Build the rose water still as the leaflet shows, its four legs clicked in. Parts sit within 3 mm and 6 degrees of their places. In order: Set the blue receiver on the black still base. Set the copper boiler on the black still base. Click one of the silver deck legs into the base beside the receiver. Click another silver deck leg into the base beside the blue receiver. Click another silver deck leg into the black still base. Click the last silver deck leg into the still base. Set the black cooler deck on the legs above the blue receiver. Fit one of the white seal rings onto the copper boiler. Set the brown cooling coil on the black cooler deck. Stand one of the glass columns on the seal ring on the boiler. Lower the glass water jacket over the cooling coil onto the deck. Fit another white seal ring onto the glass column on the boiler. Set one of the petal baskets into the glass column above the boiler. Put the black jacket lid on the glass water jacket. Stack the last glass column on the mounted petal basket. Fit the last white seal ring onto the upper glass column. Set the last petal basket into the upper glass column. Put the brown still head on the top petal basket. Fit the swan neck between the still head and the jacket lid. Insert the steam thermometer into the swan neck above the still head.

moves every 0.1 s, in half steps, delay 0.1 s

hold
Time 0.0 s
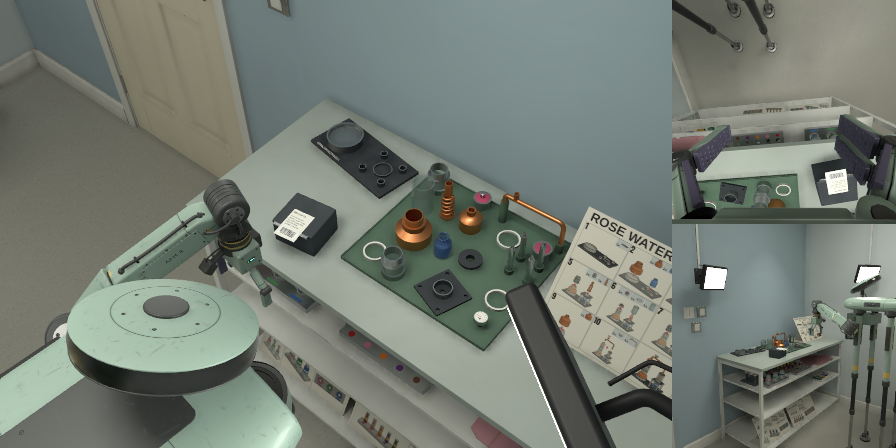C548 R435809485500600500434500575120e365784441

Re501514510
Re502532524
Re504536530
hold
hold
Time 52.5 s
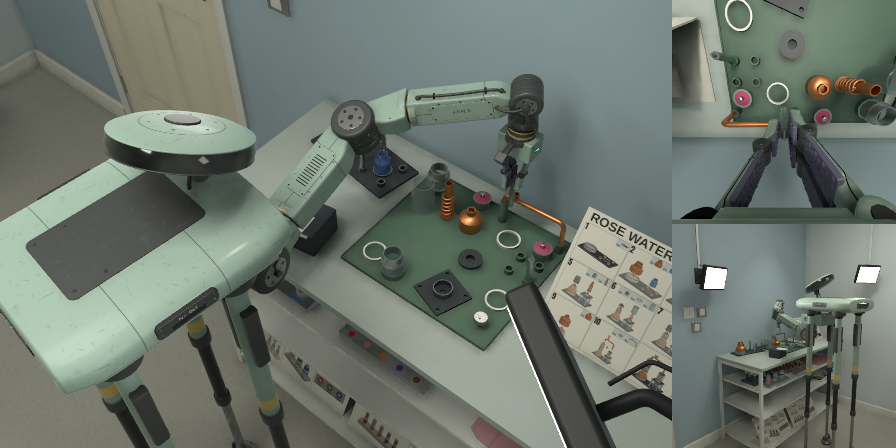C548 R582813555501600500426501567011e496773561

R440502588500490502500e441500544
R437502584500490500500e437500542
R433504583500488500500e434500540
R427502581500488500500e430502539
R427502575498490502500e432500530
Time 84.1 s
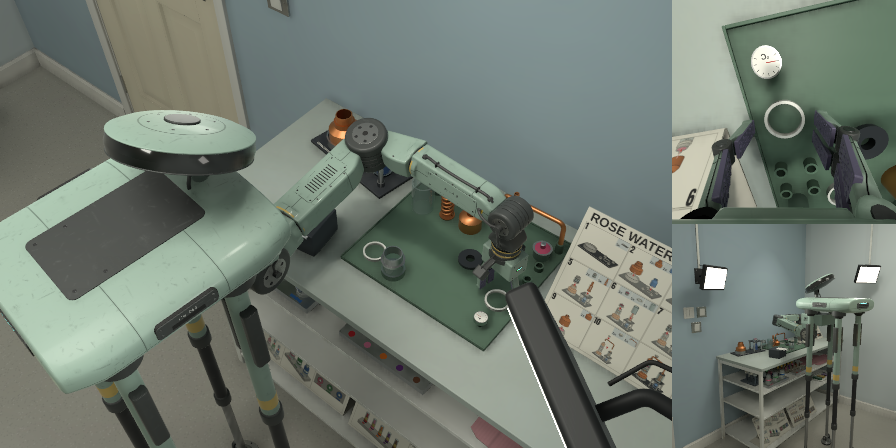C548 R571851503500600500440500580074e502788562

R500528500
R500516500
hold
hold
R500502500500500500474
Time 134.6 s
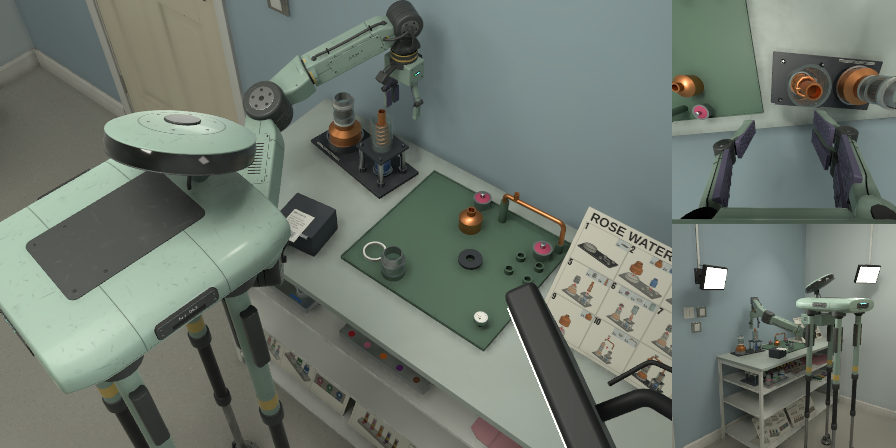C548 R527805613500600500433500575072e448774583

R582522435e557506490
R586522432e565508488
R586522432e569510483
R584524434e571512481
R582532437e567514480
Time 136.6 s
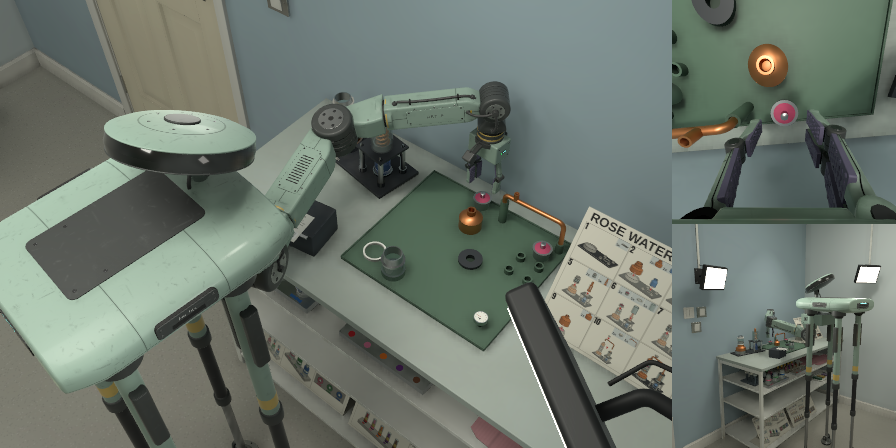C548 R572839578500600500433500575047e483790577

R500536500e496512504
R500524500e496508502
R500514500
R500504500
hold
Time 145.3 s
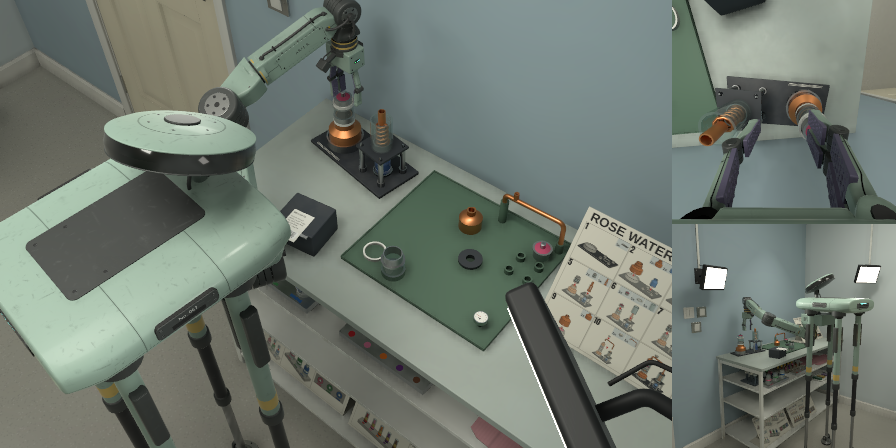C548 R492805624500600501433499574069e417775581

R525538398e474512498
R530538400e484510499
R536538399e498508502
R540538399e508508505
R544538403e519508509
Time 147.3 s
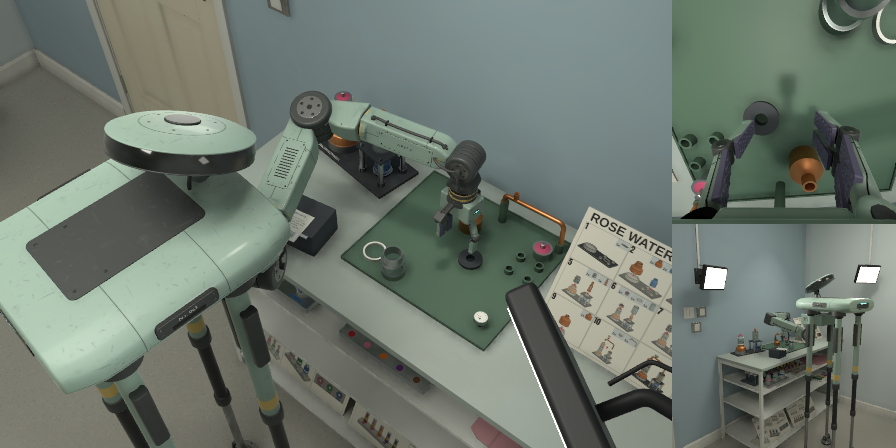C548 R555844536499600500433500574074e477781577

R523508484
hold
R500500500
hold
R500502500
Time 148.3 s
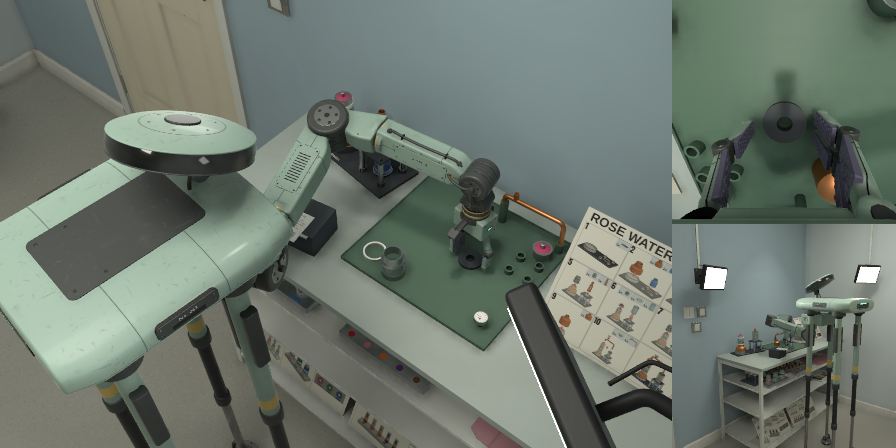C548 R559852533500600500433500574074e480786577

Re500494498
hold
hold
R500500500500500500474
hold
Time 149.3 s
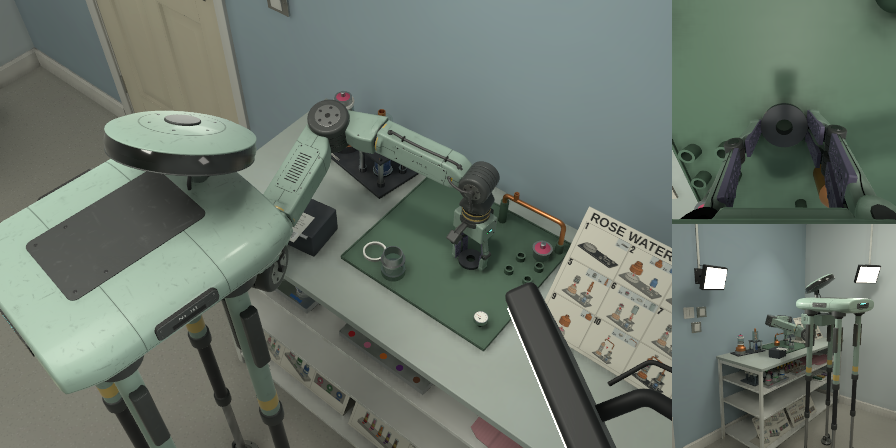C548 R559853533500600500433500574057e480785577

hold
R500498502
R498484502
R496466504
R487448519
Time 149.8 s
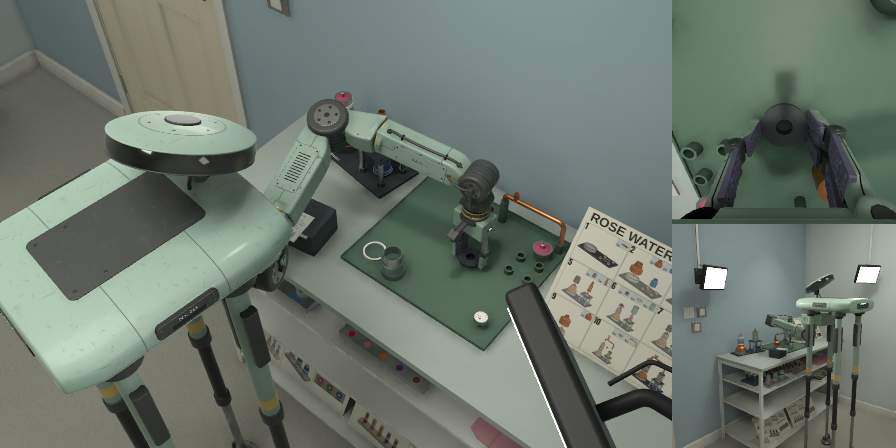C548 R559850533500600500433500574056e479783577

R478438535500500500490
R467436554e449470513
R460438569e439470514
R457442577e433478516
R455448577e437484514
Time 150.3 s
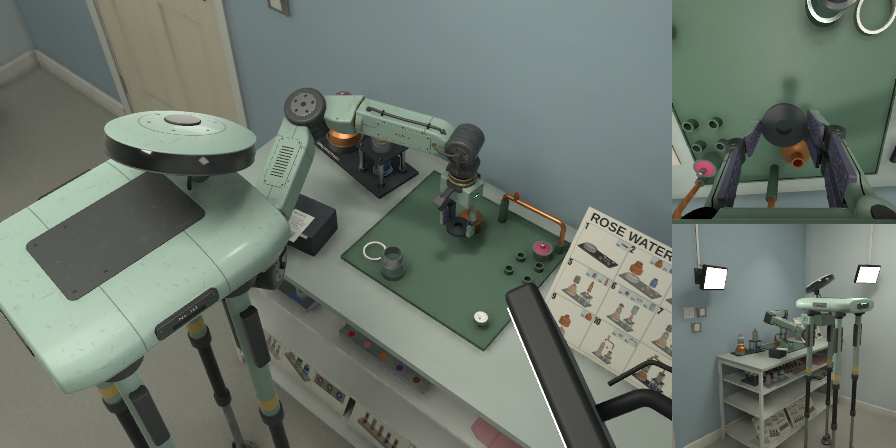C548 R551835547501600500433501574056e469778580

R455450577e439486512
R455450577e440486508
R453448579e444484504
R453448579
R453448579
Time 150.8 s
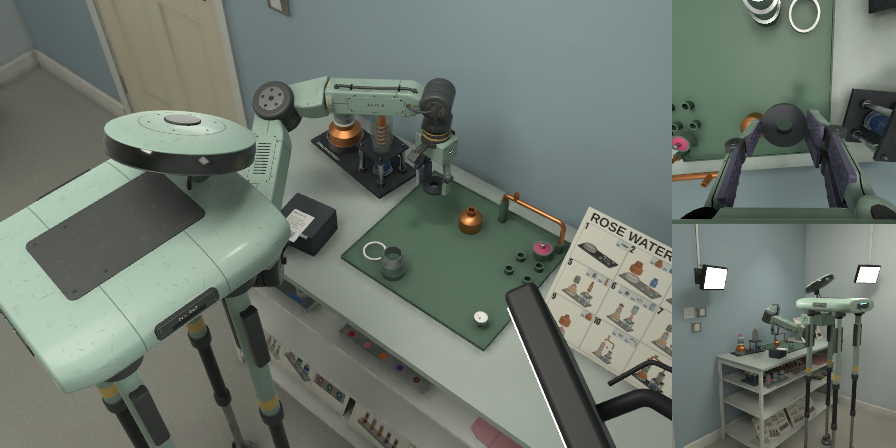C548 R538820568501600500433501574056e452774583

R455450577
R455450577e462486496
R453450579e466482494
R455448577e472486494
R455448577e478488493
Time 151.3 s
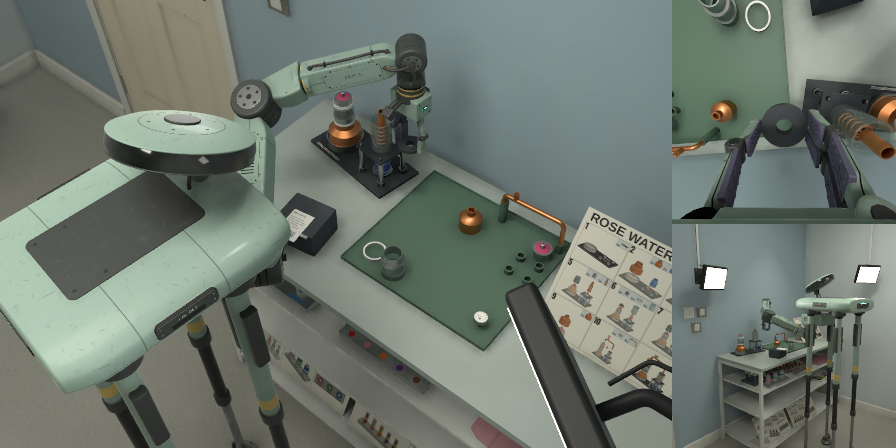C548 R525805591501600499433501574056e438770582

R455452577e482486493
R453454581e486488493
R457470575e490494497
R462490565e490502501
R477514542e488510503
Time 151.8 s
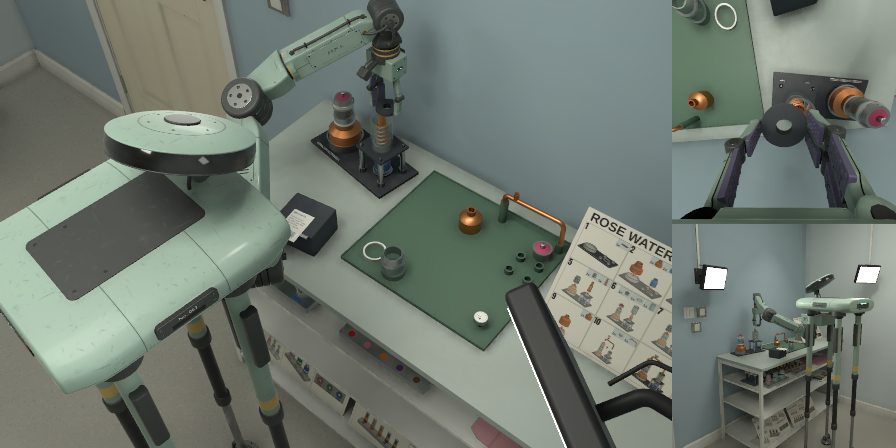C548 R514795610500600499433501574056e435768581

R489528521
R498520504
hold
hold
hold
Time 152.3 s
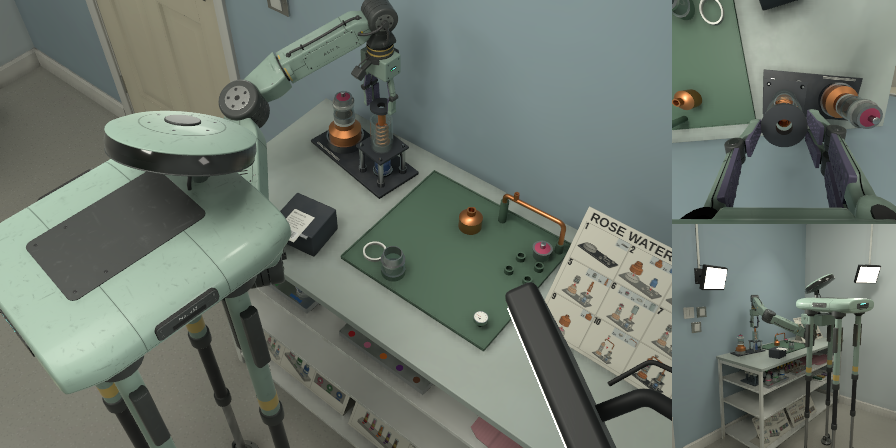C548 R511799614500600500433500574056e433770582

R500502500
R500504500
R500506500
R500508500
R500510500
R500510500
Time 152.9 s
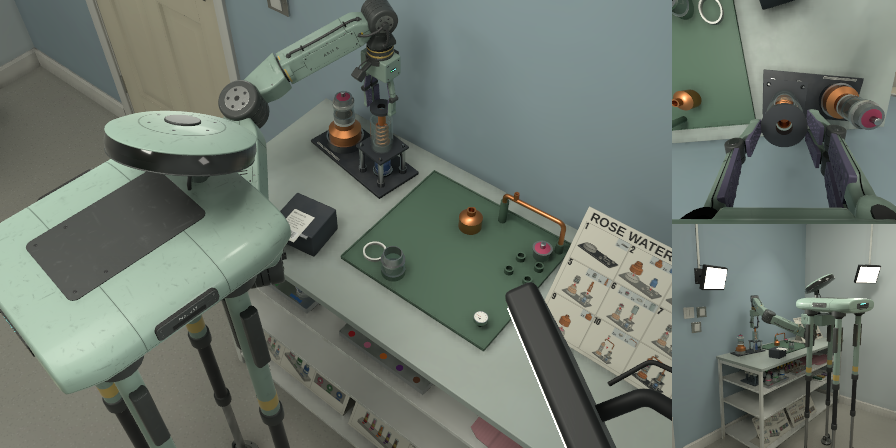C548 R511800614500600500433500574056e433771582

R500510500
R500510500
R500512500
R500512500
R500510500
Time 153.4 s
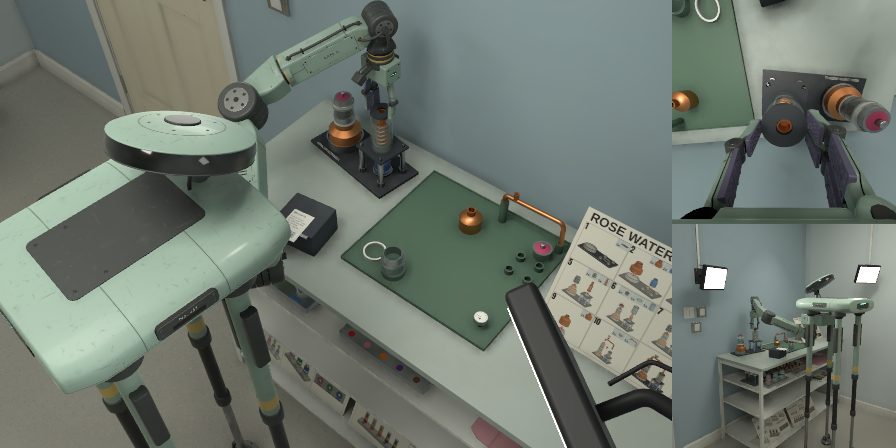C548 R511804614500600500433500574056e432773583

R500510500
R500510500
R500510500
R500510500
R500510500
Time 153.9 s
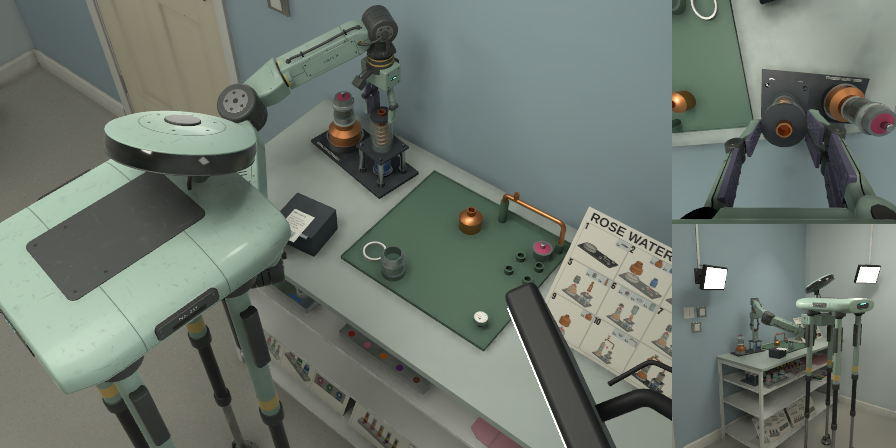C548 R511806614500600500433500574056e431774583

R500510500
R500510500
R500510500
Re496496498
R500500500
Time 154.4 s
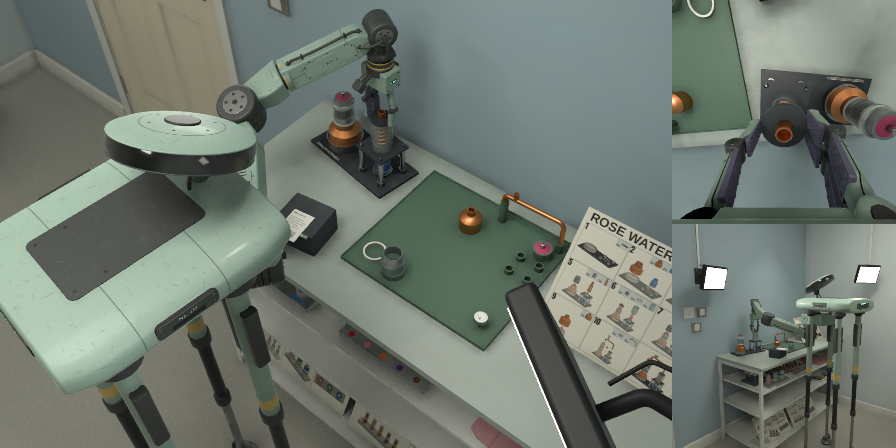C548 R511809614500600500433500574056e431776584

Re500504502
hold
hold
hold
hold
R500500500500500500516
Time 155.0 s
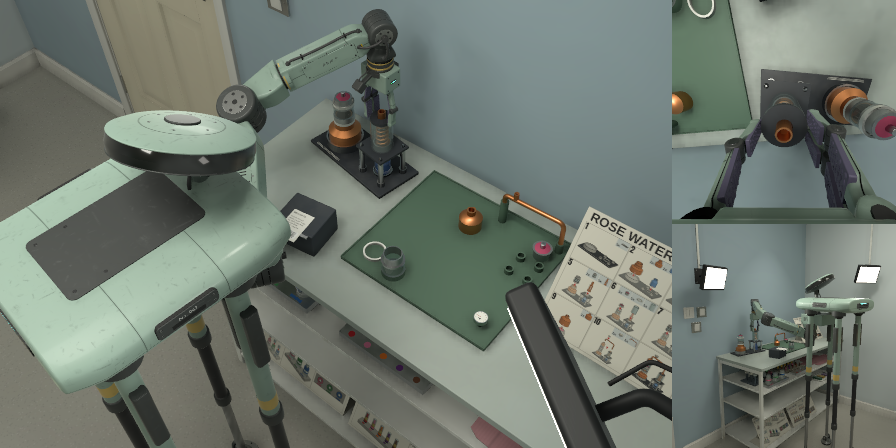C548 R511809614500600500433500574056e431776584

hold
hold
hold
hold
hold
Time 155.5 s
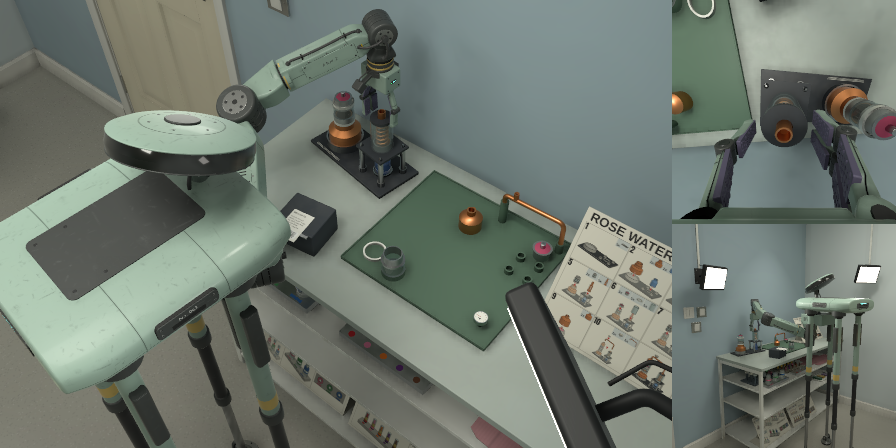C548 R511809614500600500433500574072e431776584

hold
hold
R502478498
R501456490
R500450462
R499460430
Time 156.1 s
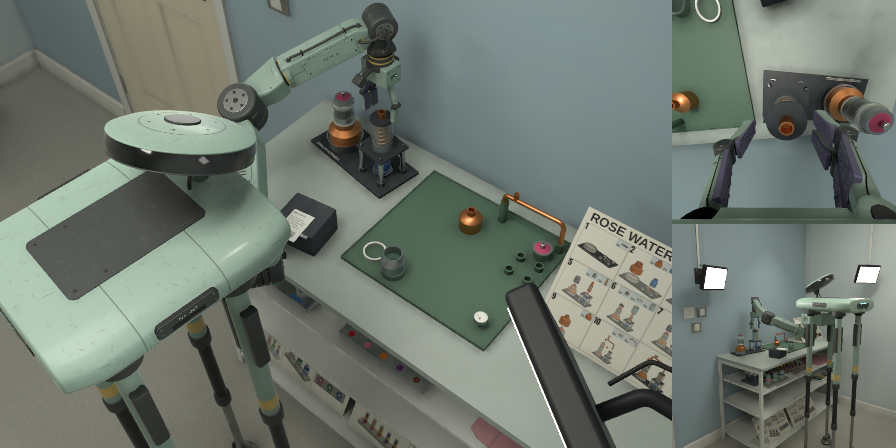C548 R511803612500600500433500574072e432774583

R502482408e479480487
R503504398e475486490
R501520394e480496495
R501526392e482500497
R501530394e488498497
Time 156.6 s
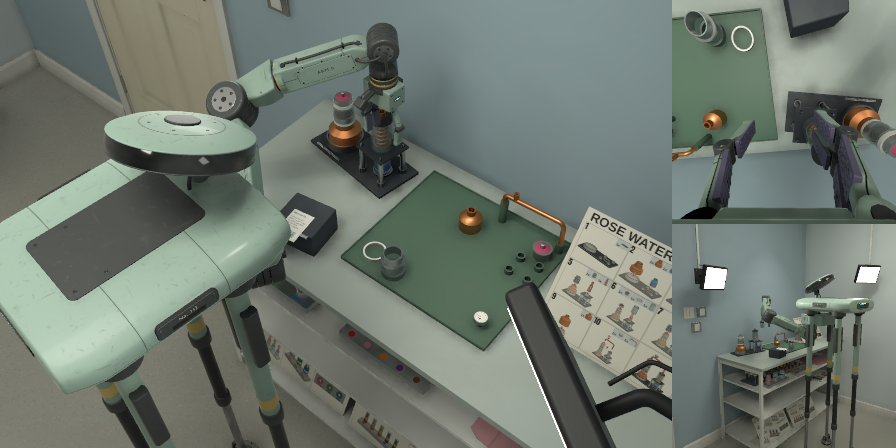C548 R512802586500600501433499574072e427769581

R503530396e496496498
R503532396e502494498
R501532394
R501534394
R503536394e535518514
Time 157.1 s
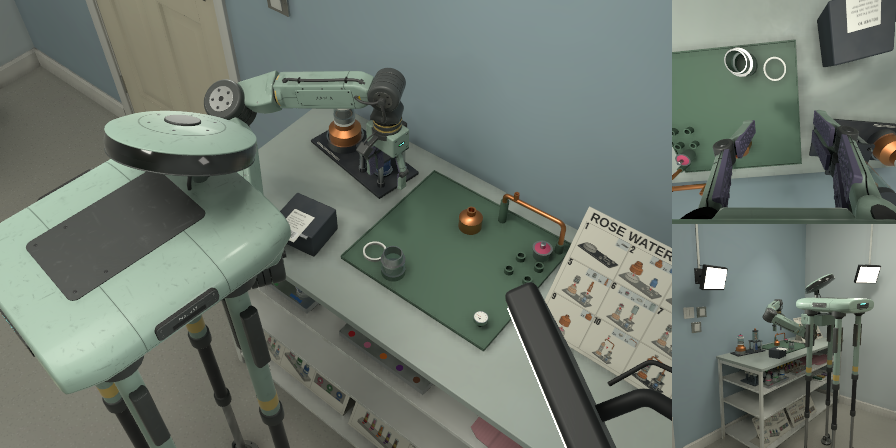C548 R512810558500600501433499574072e426768580

R503542398e543524517
R502550404e551530517
R503558418e553538519
R502566434
R501560458
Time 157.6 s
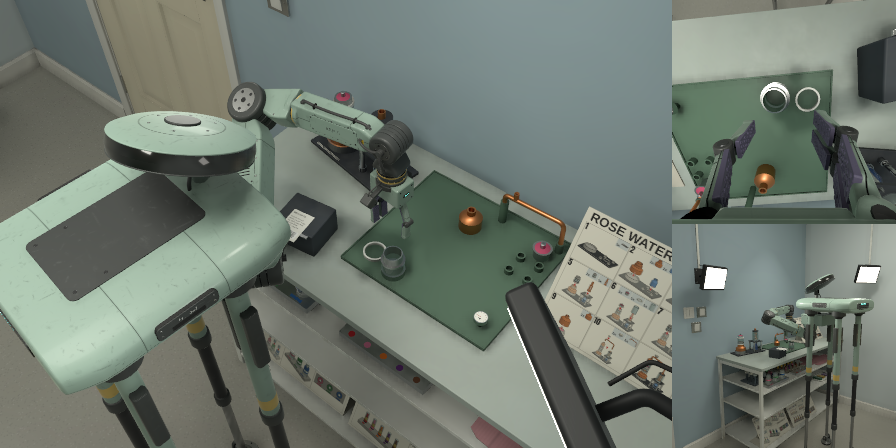C548 R513825531500600501433500574072e440774584

R501548478
R499528492
hold
hold
R500500500
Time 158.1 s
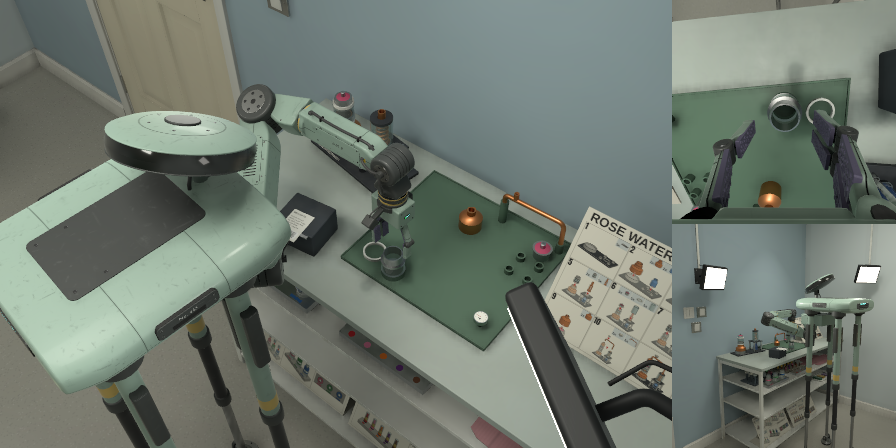C548 R513832528500600500433500574072e442777585

R500502500500500500490
R500512500
R498522500
R498532500
R500538500
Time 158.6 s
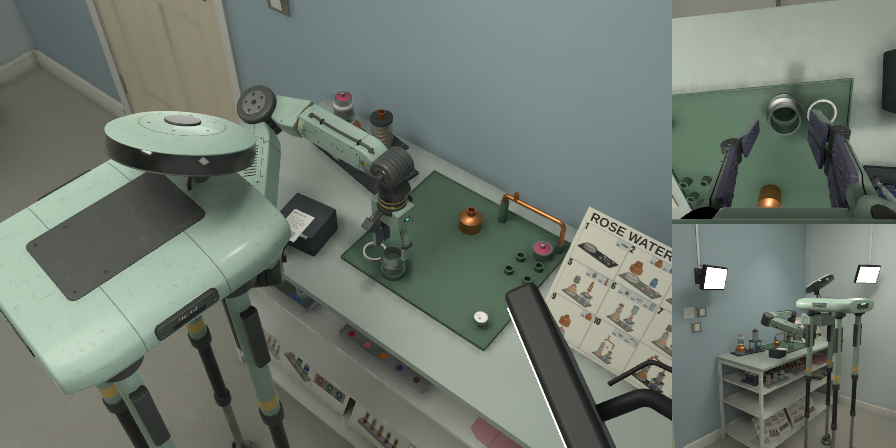C548 R513835528500600500433500574062e442778585

R502534500
R500524500
R498512500
hold
hold
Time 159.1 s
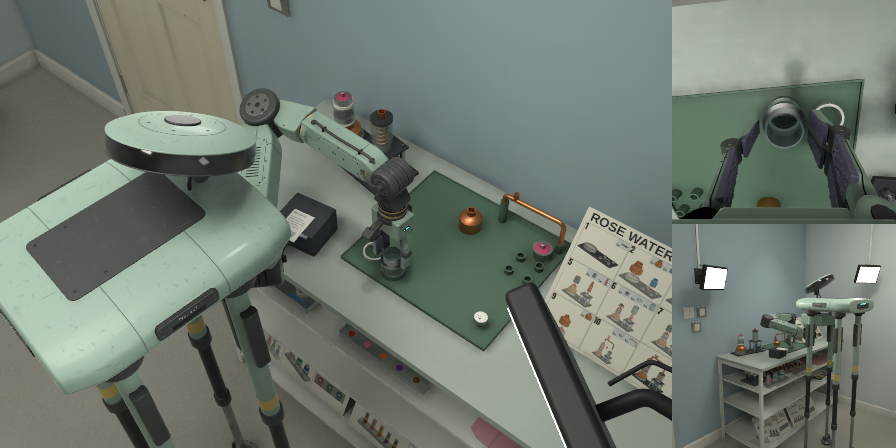C548 R512842528500600500433500574062e443781586

hold
R502500500500500500474
hold
R500500500
hold
hold
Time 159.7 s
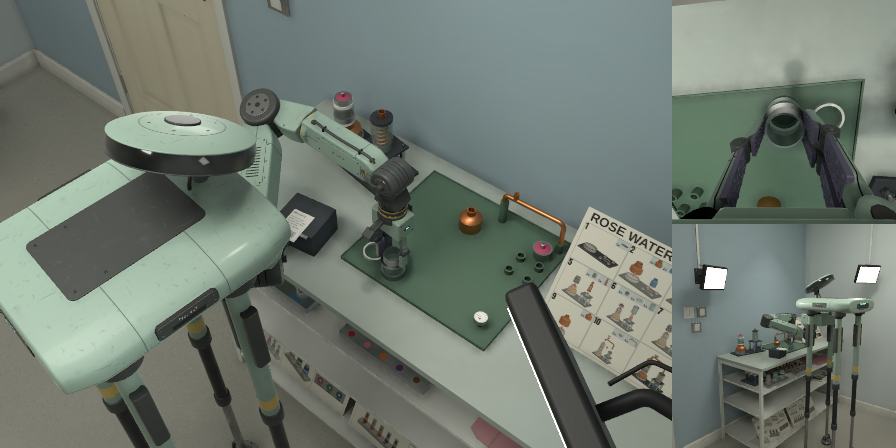C548 R513842528500600500433500574046e443781586

hold
hold
hold
R500492502
R498476506
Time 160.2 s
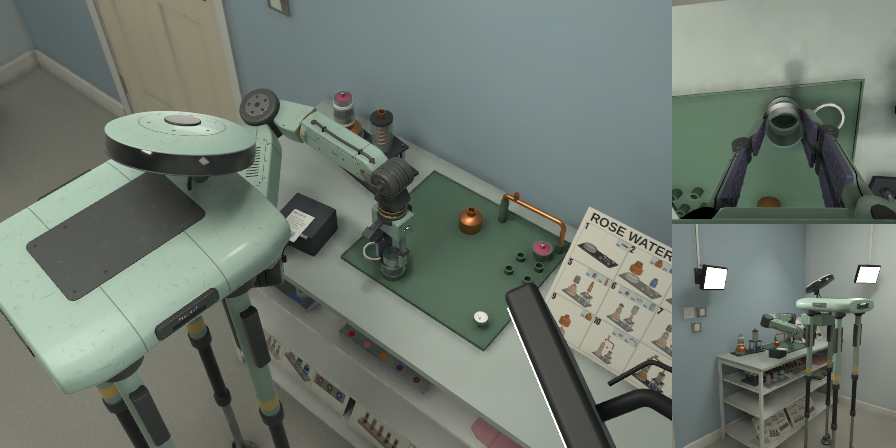C548 R513842528500600500433500574046e443781586

R489460523e466486498
R475454550
R465454574
R460456589
R458458593e415514493
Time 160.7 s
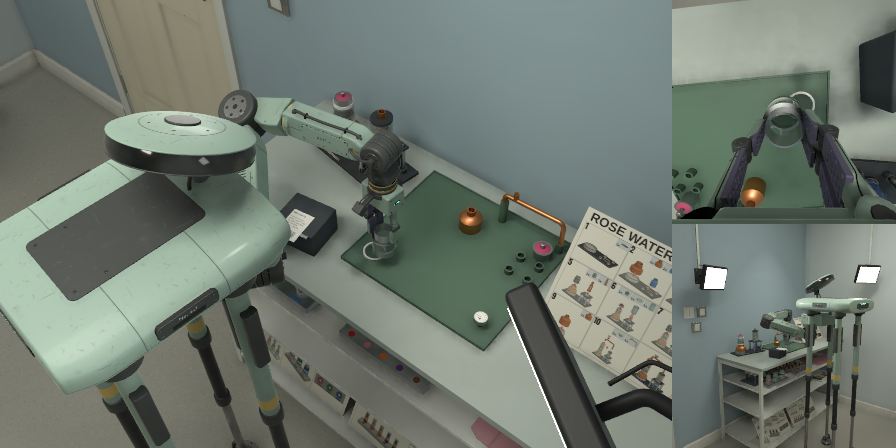C548 R507831541500600500433501574045e431781586

R460458595e427510489
R460456597e428490479
R462458597e436474472
R466456596e453482479
R470456598e467488484
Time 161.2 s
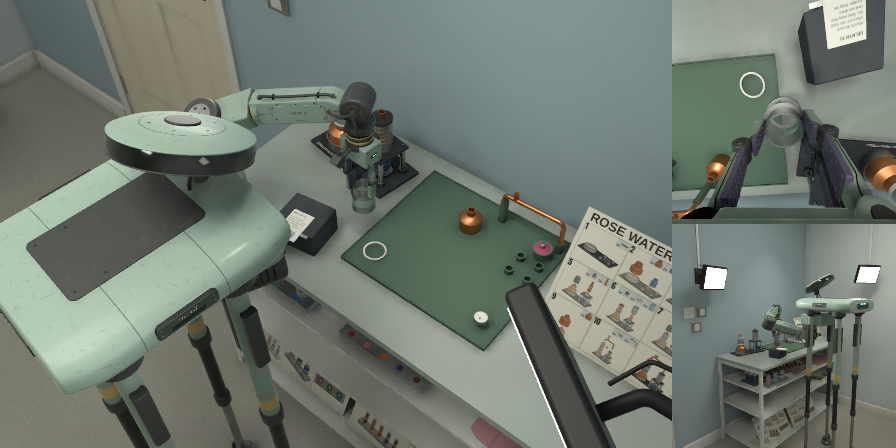C548 R496819567500600499433501574045e411781581

R473456602e472470478
R475456602e483466479
R479456602e495480490
R483458603e512490501
R487456605e522490505
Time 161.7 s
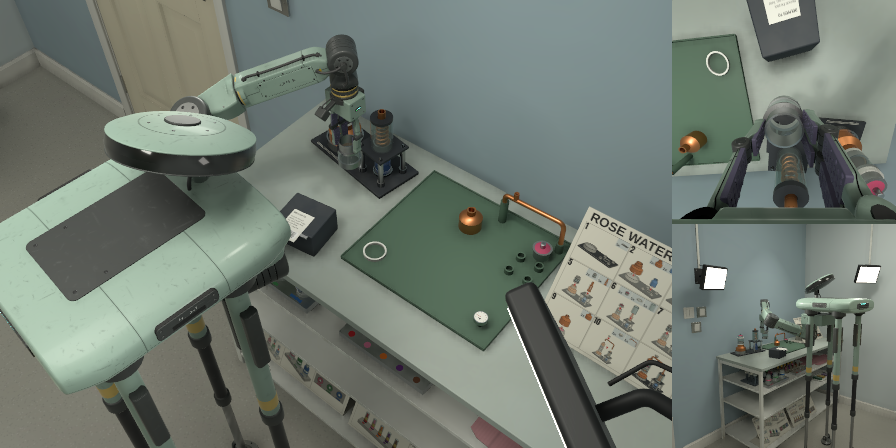C548 R489807594500600499433501574045e405776577

R491458601e530486506
R495458603e543484509
R497458604e553484511
R499462604e561484510
R501466608e573484509
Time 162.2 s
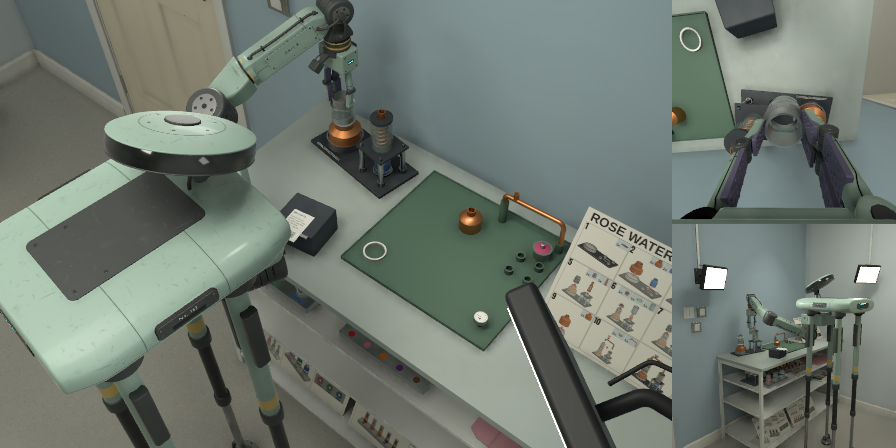C548 R487795625500600499433501574045e418772580

R503484604e577490511
R502510594e569502512
R503530570
R502538536
R503532512
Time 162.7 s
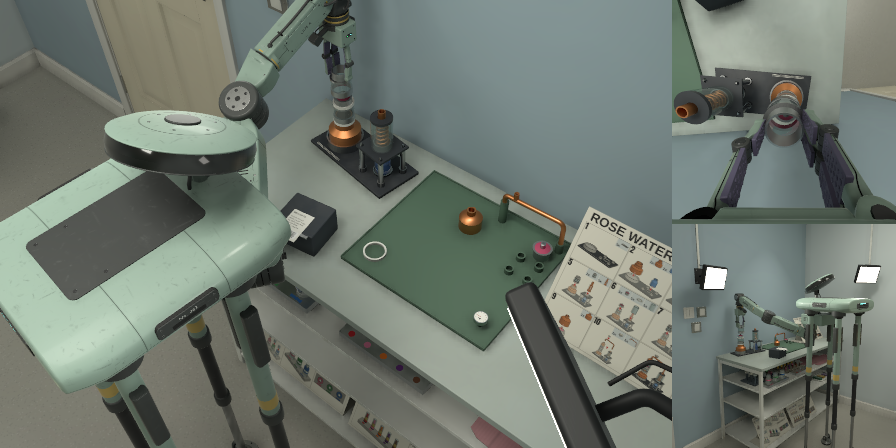C548 R487798645500600499433501574045e433773583

hold
hold
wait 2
R500500500
R500502500
R502504500
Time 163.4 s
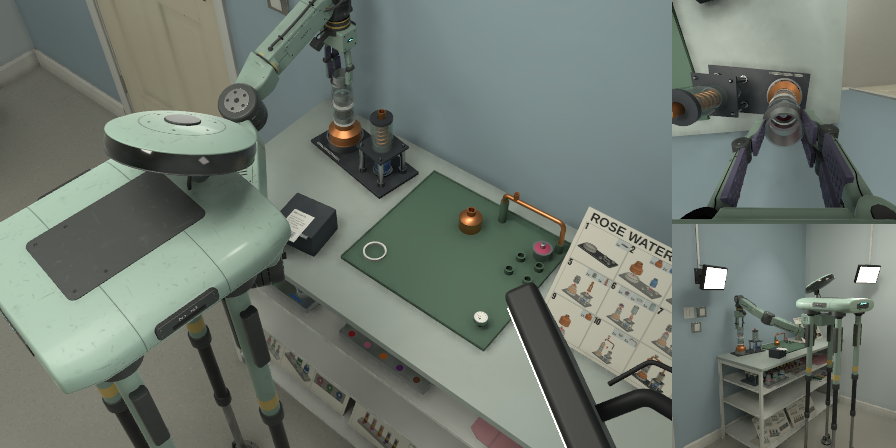C548 R487800646500600500433500574045e432774583

R502508500
R502510500
R500510500
R500510500
R500510500
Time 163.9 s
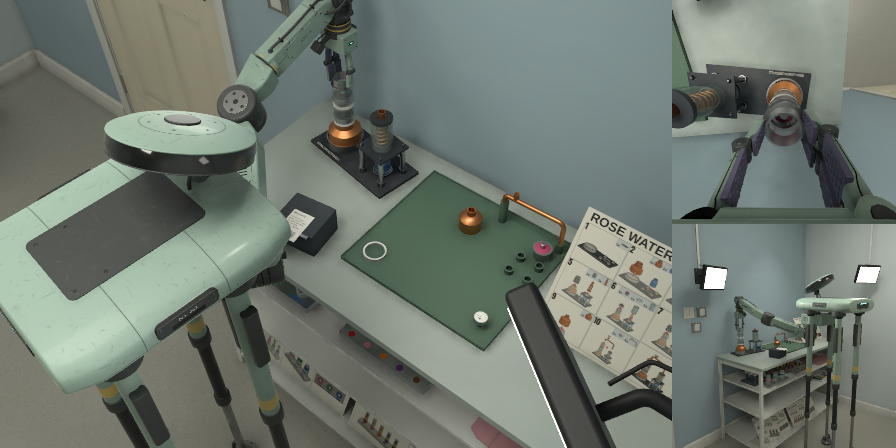C548 R487803646500600500433500574045e431776584

R500510500
R500510500
R500510500
hold
R500500500
hold
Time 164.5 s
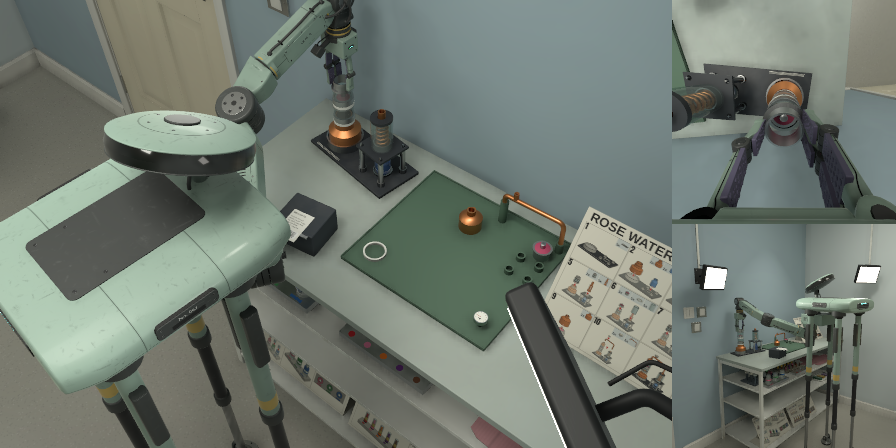C548 R487805646500600500433500574045e430777584

hold
hold
hold
hold
R500500500500500500514
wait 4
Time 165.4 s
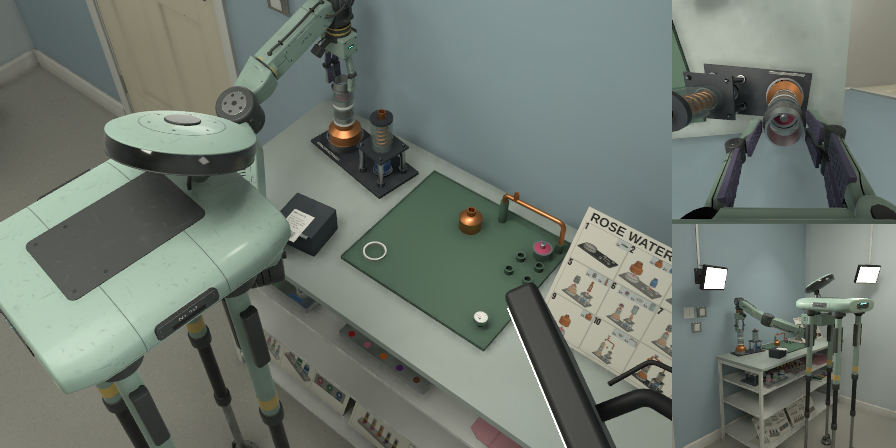C548 R487805646500600500433500574060e430777584

hold
R500476500500500500514
R500454496
R504442472
R509450447
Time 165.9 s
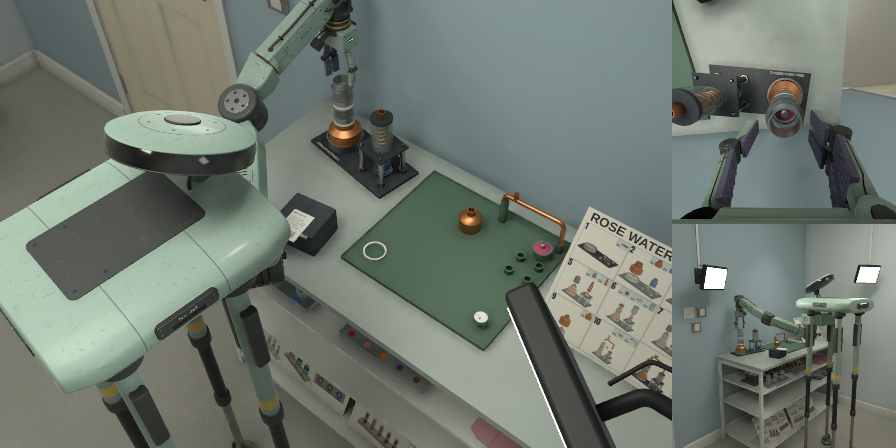C548 R487798645500600500433500574068e432775584

R511480423e453488489
R514518405e435506492
R515540397e433520494
R516548401e448524497
R514550403e456522497
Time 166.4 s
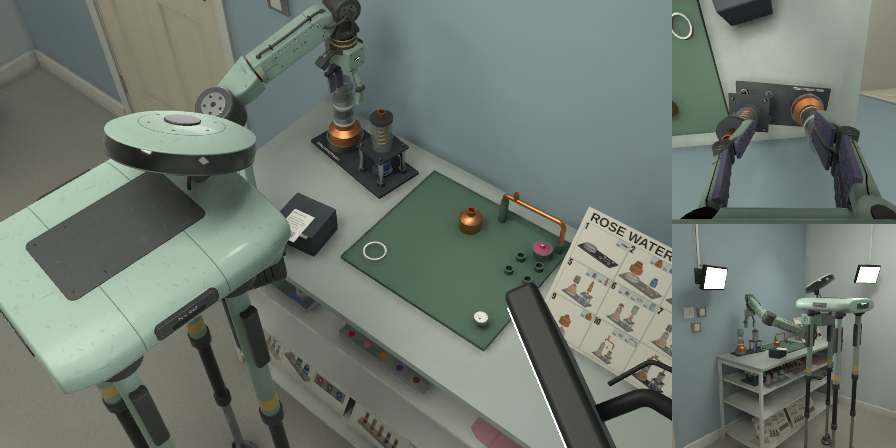C548 R491800619500600501433499574074e417775581

R514552401e464522498
R515552399e472522500
R516550403e478520499
R515552399e484518501
R515552399e490516503
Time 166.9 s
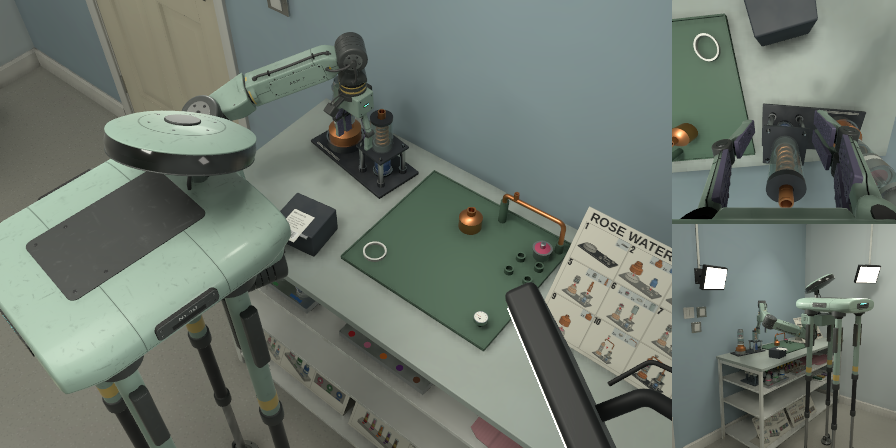C548 R495813595500600501433499574074e410779580

R516550401e498512504
R516552401e504508504
R517552399
R517552399
R516554401
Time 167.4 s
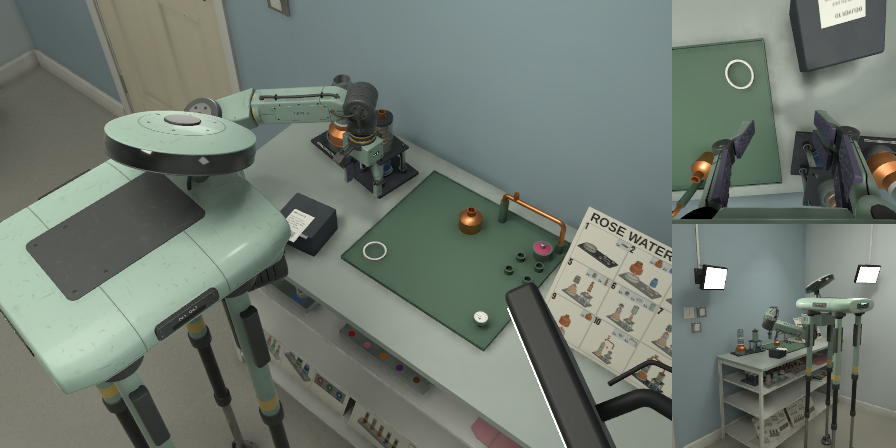C548 R499828566500600501433499574074e412781582

R516556403e533502512
R514564413e537504512
R511566429e537512514
R507560451e527516512
R504550474e517516509
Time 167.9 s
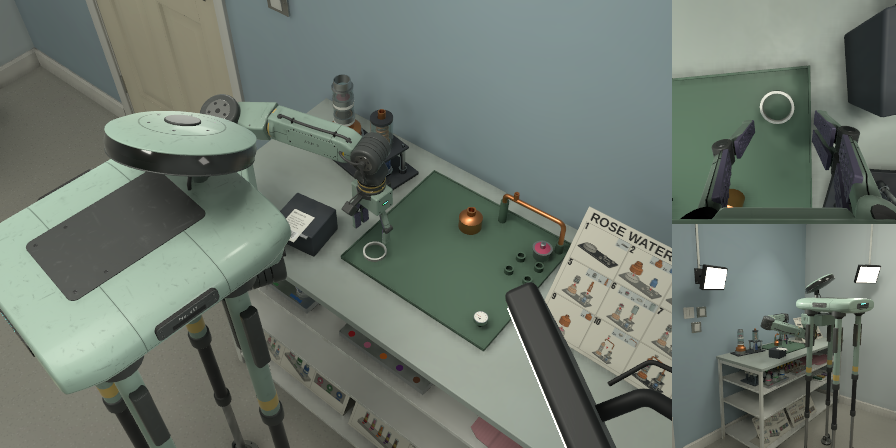C548 R502844545500600501433499574074e421783585

R501530490
hold
hold
hold
R500514500
R500530500
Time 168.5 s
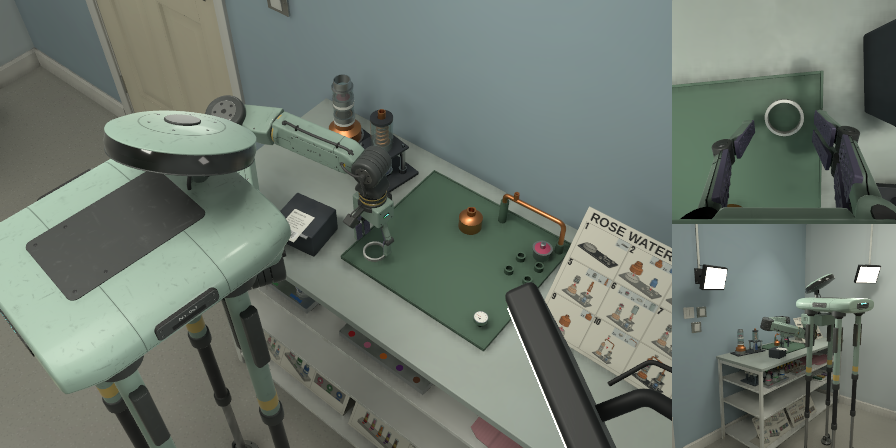C548 R502848544500600500433500574074e422784586

R500534500
R500528500
R500516500
hold
hold
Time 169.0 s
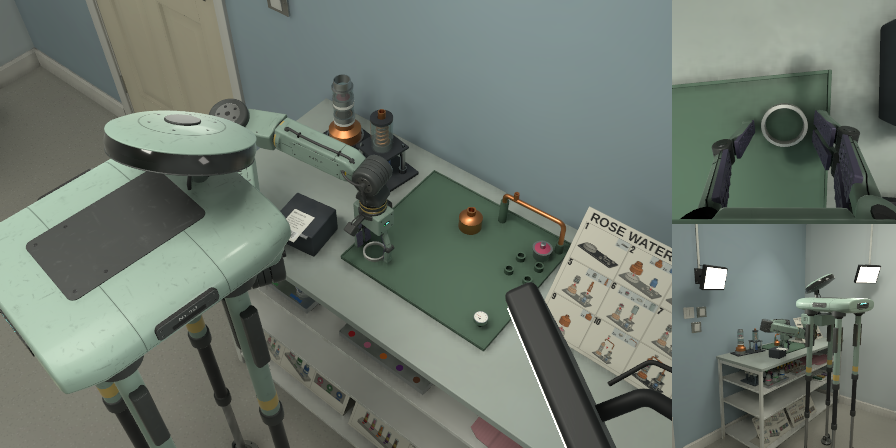C548 R502855544500600500433500574074e423788587

hold
R500500500500500500474
hold
hold
hold
hold
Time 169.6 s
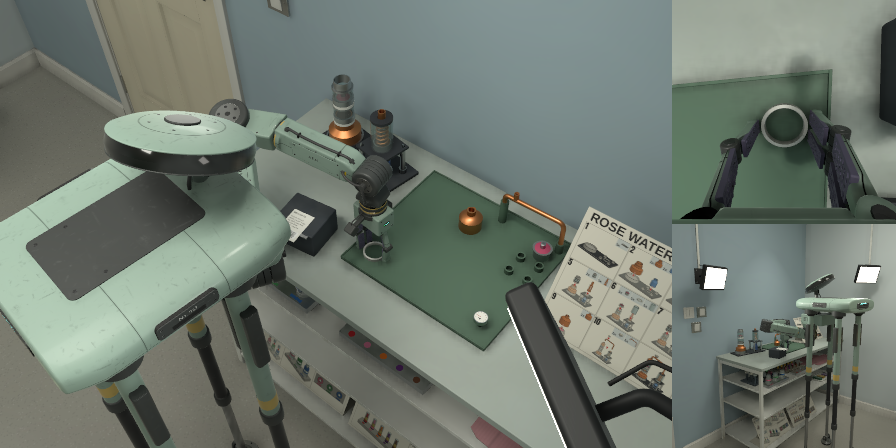C548 R502855544500600500433500574059e423788587

hold
hold
hold
R500492500
R500476502
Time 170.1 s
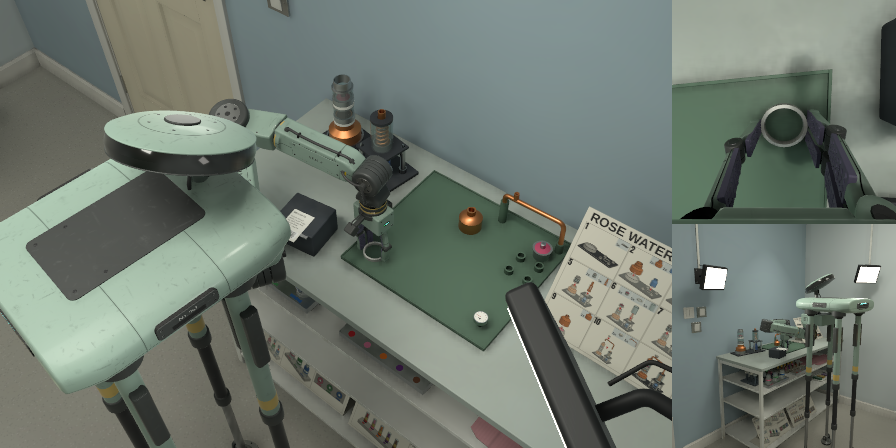C548 R502855544500600500433500574056e423788587

R499456508
R495438520e481470487
R494426538
R492424557
R489428573
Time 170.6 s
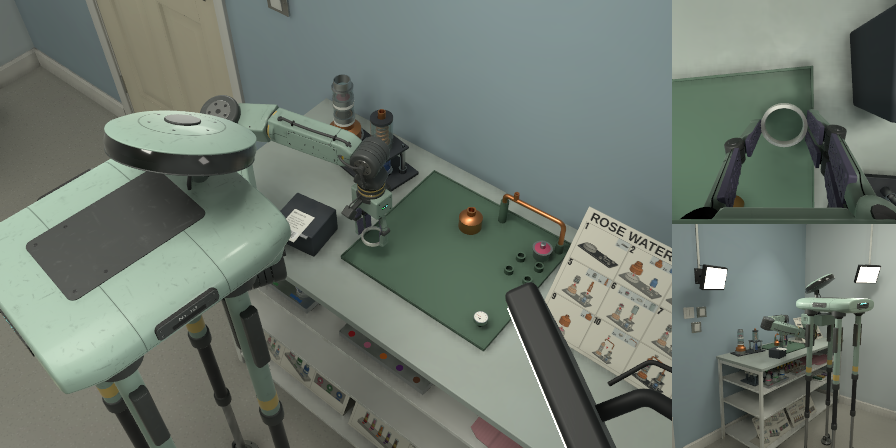C548 R502839550500600500433500574056e417782584

R487436581
R488442587
R486448589e477490489
R486452593e483490491
R486456593e490494495
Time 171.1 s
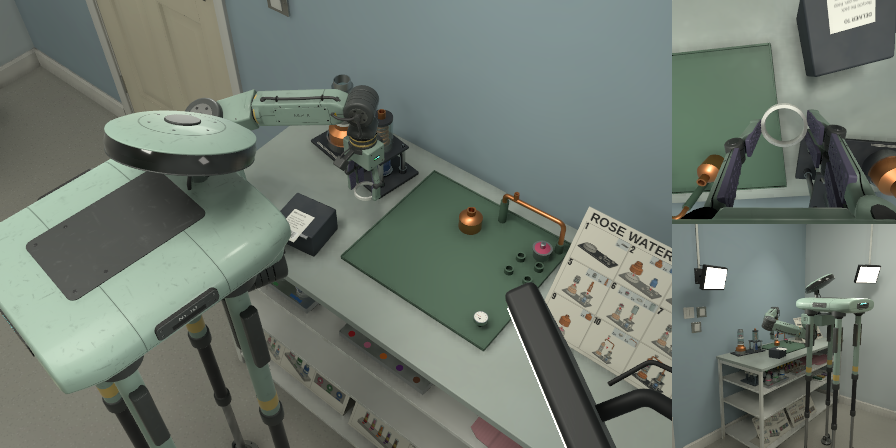C548 R498823573500600499433501574056e410781581

R486458595e496494496
R486458595e502490498
R486458595e508490499
R488458595e514488501
R488460595e520488503
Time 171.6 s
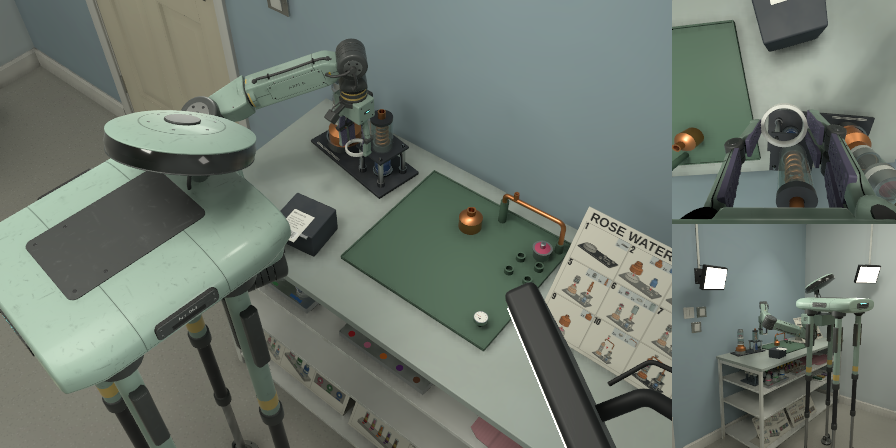C548 R494811598500600499433501574056e411779581

R486458597e526484502
R486458595e532482502
R486458597e540480503
R488460595e546480503
R486460599e556480502
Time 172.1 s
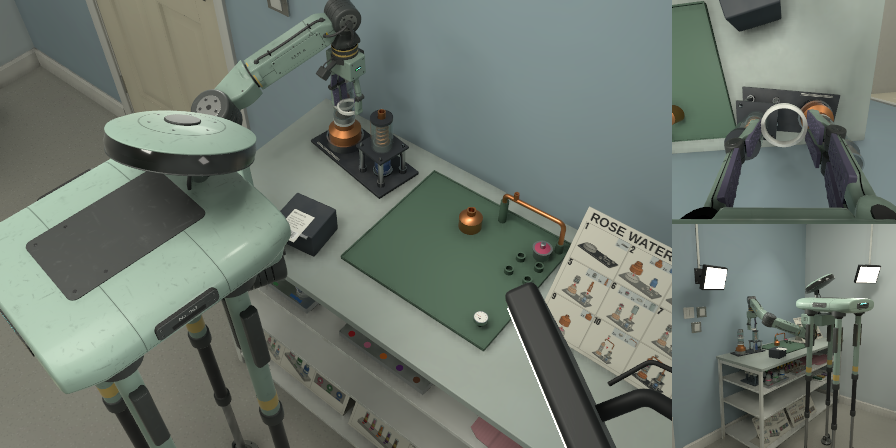C548 R491801621500600499433501574056e418775581

R486472593e562484504
R490490587e560492504
R492510567
R496526536
R499526512
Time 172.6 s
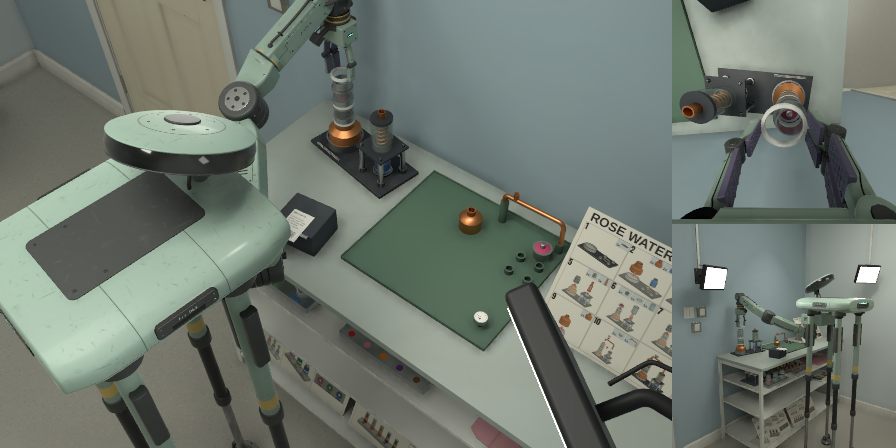C548 R487795644501600499433501574056e434772583

R500516504
hold
hold
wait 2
R500502500
R500506498
